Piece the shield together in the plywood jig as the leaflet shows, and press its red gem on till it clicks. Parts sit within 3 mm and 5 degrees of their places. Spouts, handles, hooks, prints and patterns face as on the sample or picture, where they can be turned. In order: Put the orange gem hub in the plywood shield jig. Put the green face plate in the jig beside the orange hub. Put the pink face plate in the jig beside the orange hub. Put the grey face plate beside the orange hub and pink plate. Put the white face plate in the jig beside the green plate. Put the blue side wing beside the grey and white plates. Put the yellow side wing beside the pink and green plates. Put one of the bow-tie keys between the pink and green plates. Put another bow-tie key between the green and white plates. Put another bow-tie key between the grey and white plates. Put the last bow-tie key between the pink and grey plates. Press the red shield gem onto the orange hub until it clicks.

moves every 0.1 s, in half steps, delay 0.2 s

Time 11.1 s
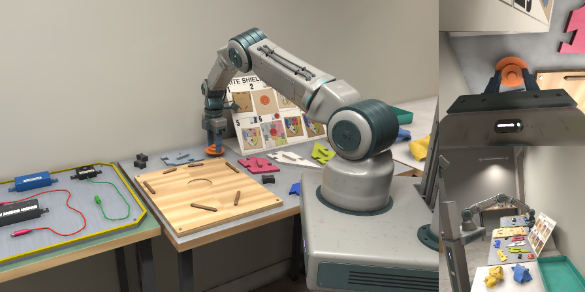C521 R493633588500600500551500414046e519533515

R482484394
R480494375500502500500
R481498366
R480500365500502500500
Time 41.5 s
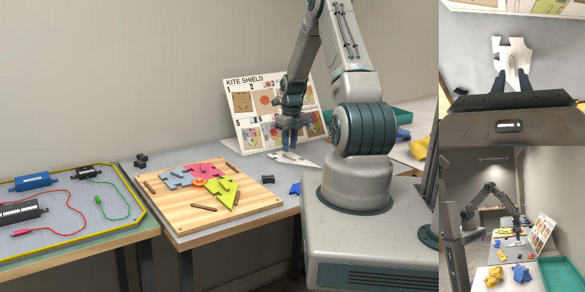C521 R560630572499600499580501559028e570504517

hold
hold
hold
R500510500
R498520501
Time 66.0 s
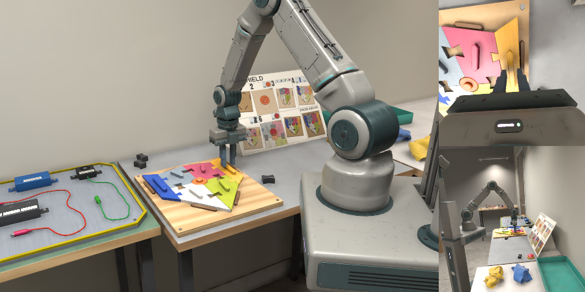C521 R505628542500600500588500547022e535499500

R602492552500506500500
R618498559500508500500
R625500563500508500500
R626502564500508500500
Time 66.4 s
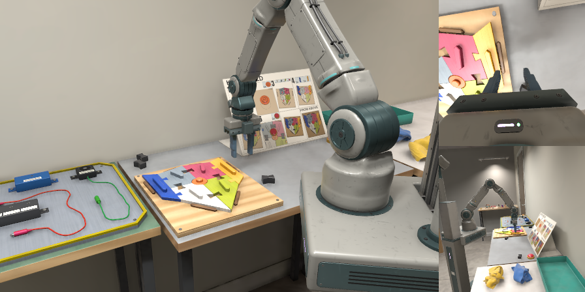C521 R519623549500600500590500544050e544495501

R626500564500508500500
R626500564500508500500
R626500564502508499500
R625500563500508500500
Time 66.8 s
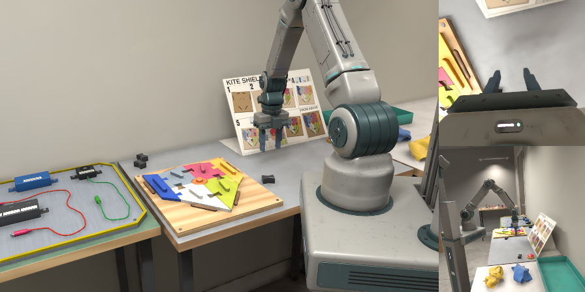C521 R544623561499600500592501538050e557497508

R625500563500508500500
R625500563500508500500
R625500563502508499500
R625500563502508499500
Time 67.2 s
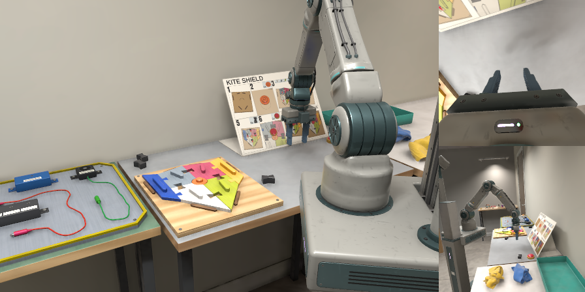C521 R569623574499600500594501533050e571501514

R625500563500508500500
R625502563500508500500
R618504559502506499500
R605508553502506499500
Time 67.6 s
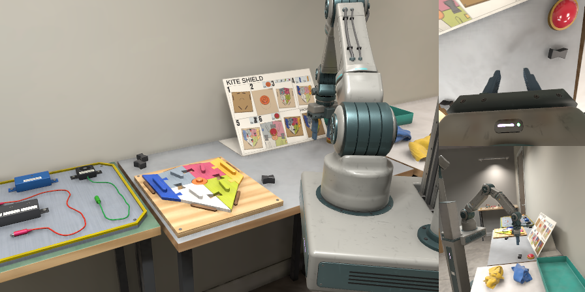C521 R594623587499600500596501528050e583509520

R578520539
R555532527499504498500
R526536514
R509528507
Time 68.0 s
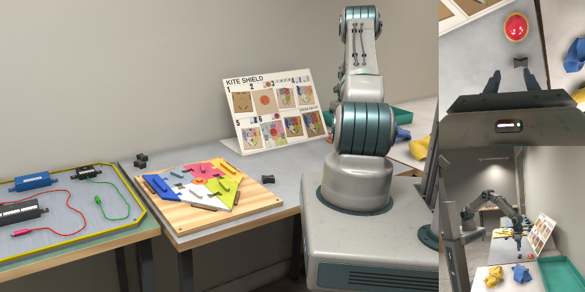C521 R616625598499600500597501524050e594521526

R501516502
hold
hold
hold
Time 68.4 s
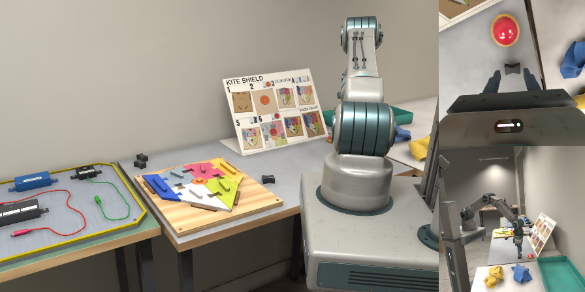C521 R619631600499600500597501523050e596527528

R502510499
R502520499
R502528499501500502500
R500526500e512516504
R502520499e511512502
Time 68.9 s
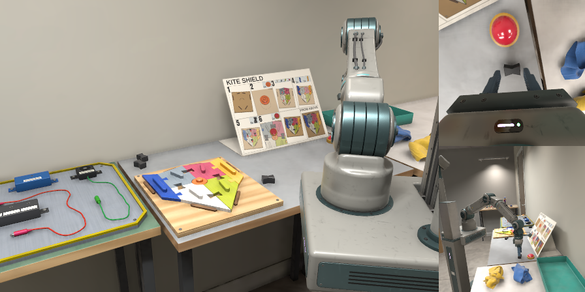C521 R620633599500600500597500523050e597528529

R502514499
hold
hold
hold
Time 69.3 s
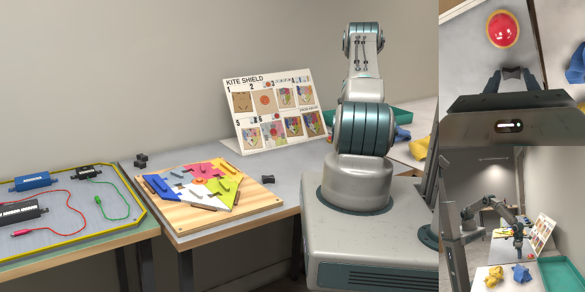C521 R620637600499600500597501523050e598530529

R500498500500500500460
R500500500500500500460
R500500500500500500463
hold
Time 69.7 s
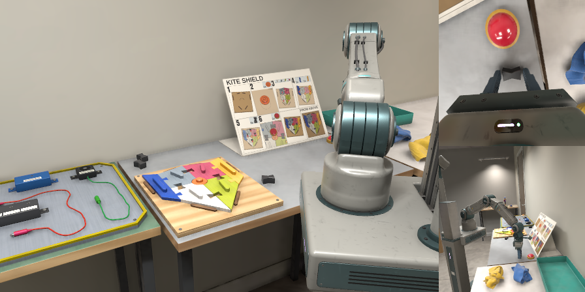C521 R620637600499600500597501523037e598531529

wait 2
R499484498
R497466499
R490444495500504500500
R479438489500508500500
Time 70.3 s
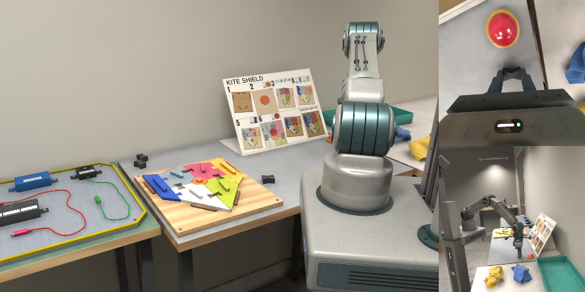C521 R620636599499600500597501523037e598530529

R454446474500514500500
R432464459500520500500
R405484445500528500500
R388494435500534500500
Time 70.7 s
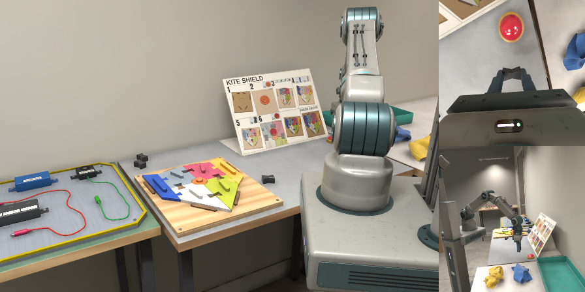C521 R614625596499600501599501516037e595520526

R380500429497536499500
R378498428498536501500
R378500430500536500500
R378498430500536500500
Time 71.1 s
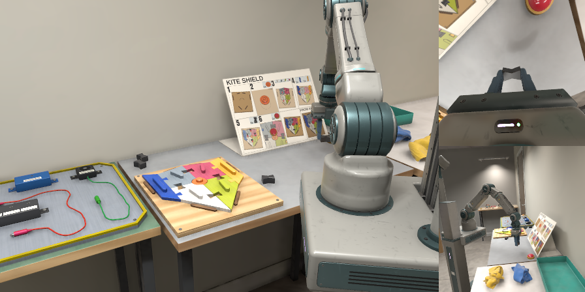C521 R592624583500600500600500493037e581508520

R378500430500536500500
R378500430498536501500
R378500428498538501500
R378498428500538500500
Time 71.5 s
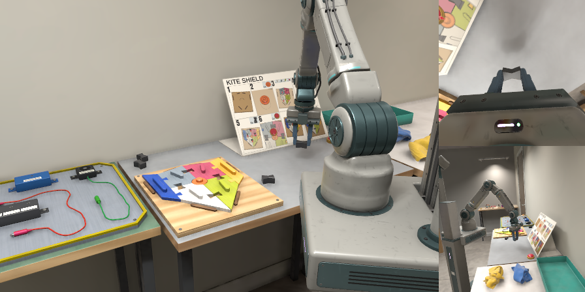C521 R567624569500600501595500469037e564500512

R376500429500536500500
R376500430500536500500
R378500430500536500500
R378498430500536500500e431494446
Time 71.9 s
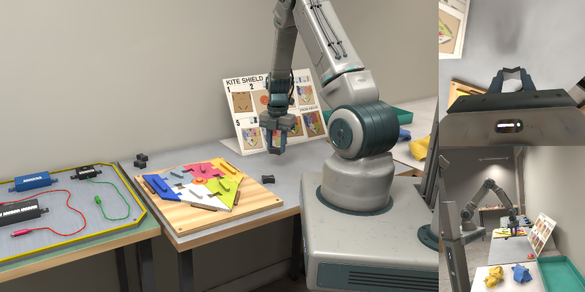C521 R543624554500600500584500445037e548495503

R378498428500536500500
R378500430499536503500
R386502433499536503500
R398504442500532500500
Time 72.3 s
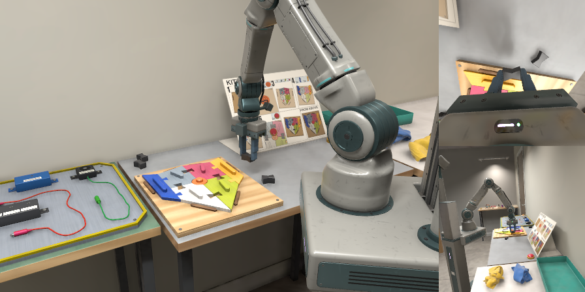C521 R518624540501600500568500426037e533494492

R421512454500524500500
R443522468500516500500
R473524484
R490520495501504502500
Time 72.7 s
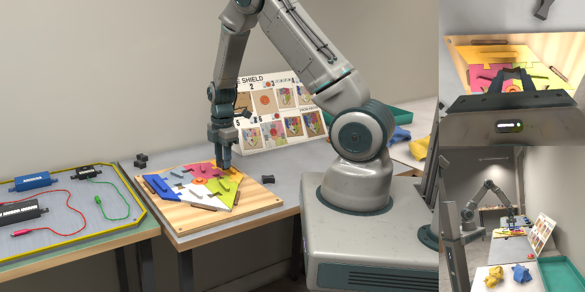C521 R500625529501600500552499414037e521496482

R497512499
R500506500
hold
hold
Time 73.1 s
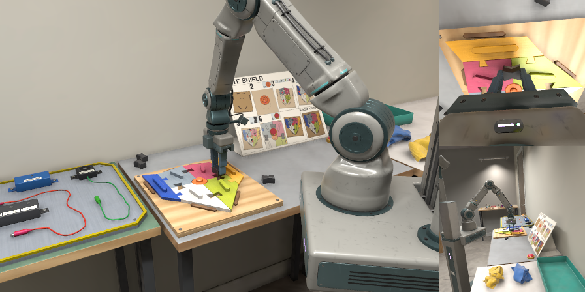C521 R497629528500600500549500413037e518499482

hold
R500504500499500498500
R500512500
R499516498
R500518500
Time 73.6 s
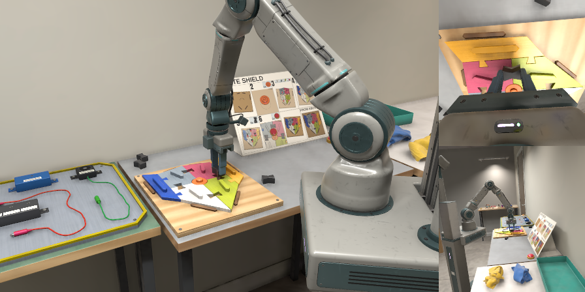C521 R497629528501600500549499413037e517499482

R500516500
R500516500
R500516500
R500516500
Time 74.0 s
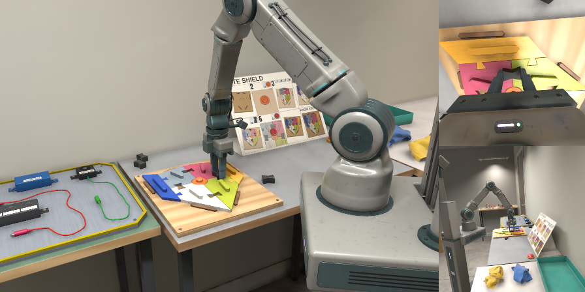C521 R497633528501600500549499413037e516501483

R500508500
R500502500
hold
hold
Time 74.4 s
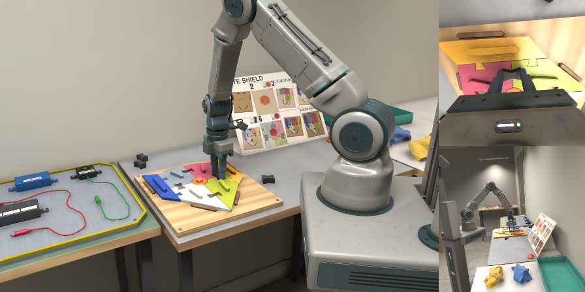C521 R497633528500600500549499413037e516502484

R500502500500500500510
R500502500500500500508
hold
hold
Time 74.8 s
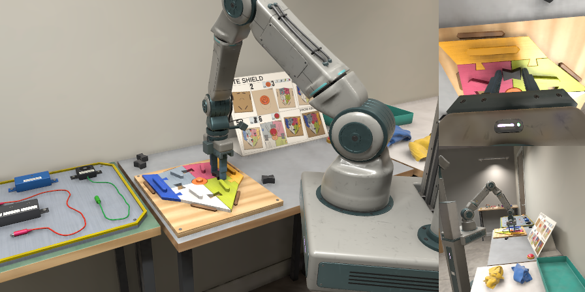C521 R497633528500600500549500413047e516501484

R500500500
R500488500
R502472499500498500500
R508454499500492500500
R522450501500484500505
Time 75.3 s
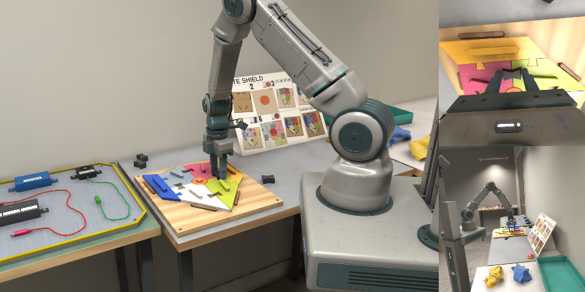C521 R497632528500600500549499413045e516501484

R539462503500468500500
R559480504500452500500
R579494505500436500500
R589500505500426500500
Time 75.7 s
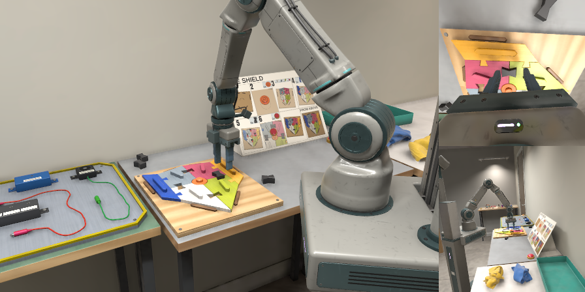C521 R503624528500600500562500422050e522495481

R595500503499420498500
R595500503499420498500
R589502504500424500500
R581508504498432501500
